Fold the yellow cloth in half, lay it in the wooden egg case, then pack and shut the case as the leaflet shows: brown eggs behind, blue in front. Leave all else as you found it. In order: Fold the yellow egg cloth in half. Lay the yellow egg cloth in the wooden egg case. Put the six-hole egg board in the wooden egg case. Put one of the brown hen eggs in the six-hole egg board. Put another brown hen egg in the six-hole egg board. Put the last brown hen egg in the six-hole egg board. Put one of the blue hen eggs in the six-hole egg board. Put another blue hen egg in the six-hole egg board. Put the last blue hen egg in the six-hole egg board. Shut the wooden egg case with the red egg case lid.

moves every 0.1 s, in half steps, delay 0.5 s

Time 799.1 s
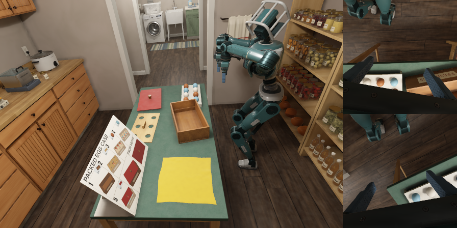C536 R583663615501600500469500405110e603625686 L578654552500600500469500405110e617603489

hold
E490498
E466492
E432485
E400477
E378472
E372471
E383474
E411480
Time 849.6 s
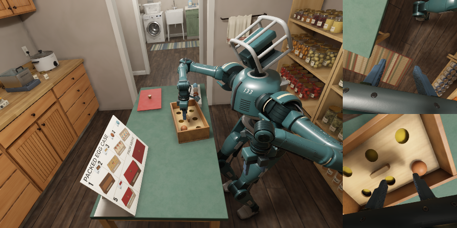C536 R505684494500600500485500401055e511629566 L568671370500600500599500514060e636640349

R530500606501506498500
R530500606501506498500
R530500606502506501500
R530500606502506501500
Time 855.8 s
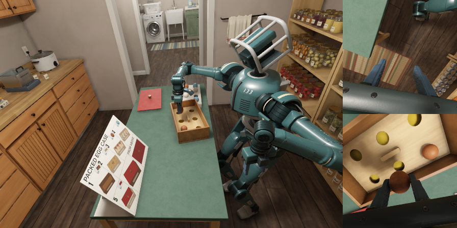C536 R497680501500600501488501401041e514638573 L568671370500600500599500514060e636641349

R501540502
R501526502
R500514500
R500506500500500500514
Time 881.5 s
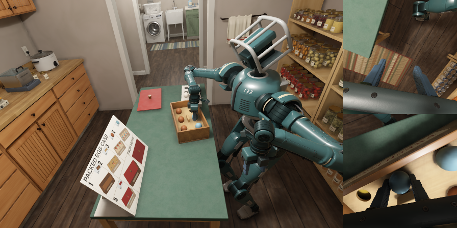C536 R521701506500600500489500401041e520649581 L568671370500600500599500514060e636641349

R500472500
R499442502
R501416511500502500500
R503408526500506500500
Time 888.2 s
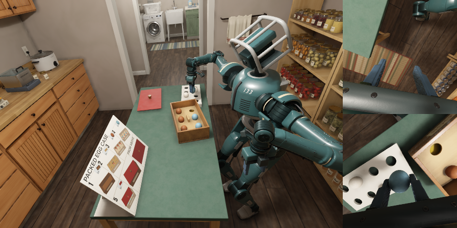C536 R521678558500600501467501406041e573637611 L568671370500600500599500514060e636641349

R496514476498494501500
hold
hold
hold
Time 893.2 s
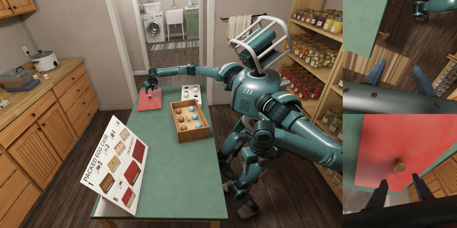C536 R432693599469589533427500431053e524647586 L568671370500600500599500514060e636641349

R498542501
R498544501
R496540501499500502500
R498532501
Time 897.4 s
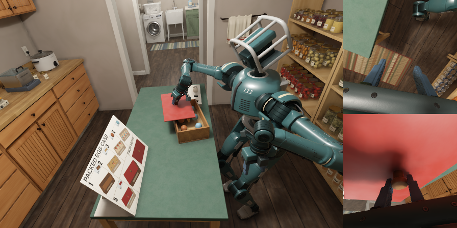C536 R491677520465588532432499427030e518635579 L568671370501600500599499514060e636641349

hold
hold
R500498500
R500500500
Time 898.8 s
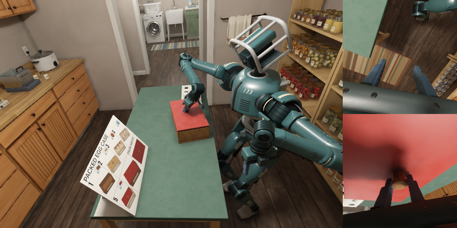C536 R506683506464588531434500425030e512618561 L568670370500600500599500514060e636641349

R501506502
R498508499
hold
hold
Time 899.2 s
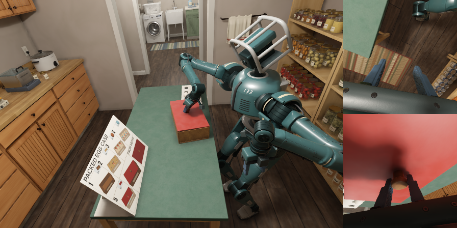C536 R507684507464588531434499425031e512619562 L568671370501600500599499514060e636641349

hold
R500506500499500502518
hold
hold
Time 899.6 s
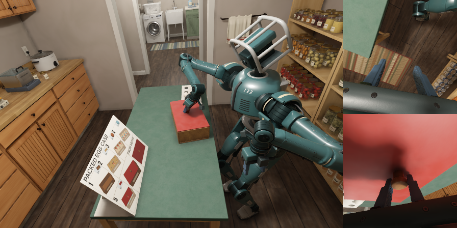C536 R507685507465588532434501425031e512619561 L568671370500600500599500514060e636641349

hold
R500488500
R500468500
R499444502e515468513
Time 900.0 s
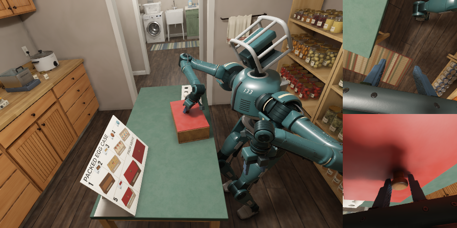C536 R507685507464588532434500425039e511619561 L568671370500600500599500514060e636641349

R500424506e529444517
R500420521e539442530
R503430549e554452559
R504454574e557486583
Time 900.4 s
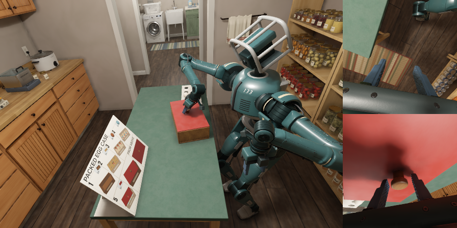C536 R507685507464588531434500425049e511619561 L568671370500600500599500514060e636641349

R504480588e556520595
R502498594e557546598
R502506594e561558592
R502512580
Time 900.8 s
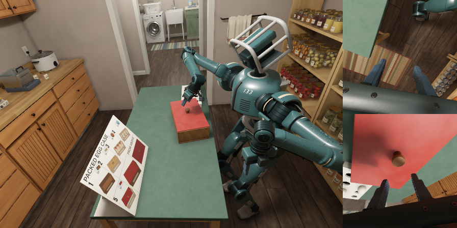C536 R507669510464588531434500425049e517609565 L568671370500600500599500514060e636641349

R501518554
R500516529
R499508510
hold
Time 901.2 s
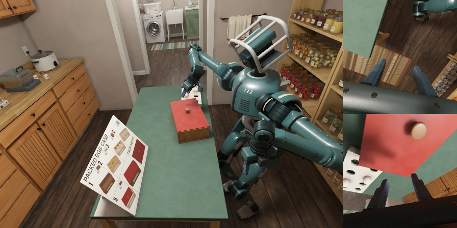C536 R507665526464588531434499425049e529612584 L568671370500600500599500514060e636641349

hold
hold
hold
hold
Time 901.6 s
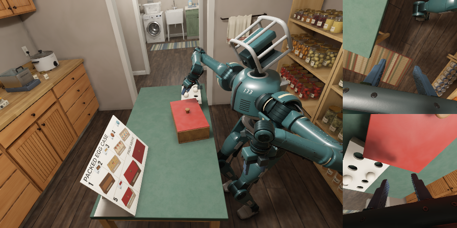C536 R508668538464588531434499425049e538622596 L568670370500600500599500514060e636641349

hold
hold
hold
hold
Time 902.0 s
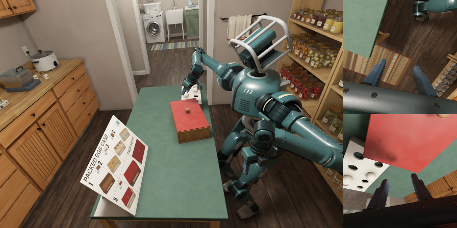C536 R507668538464588531434500425049e538622596 L568671370500600500599500514060e636641349

hold
hold
hold
hold
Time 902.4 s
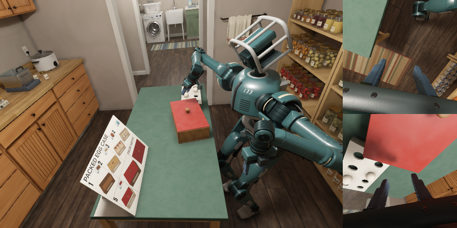C536 R507668538464588531434500425049e538622596 L568671370500600500599500514060e636641349

done
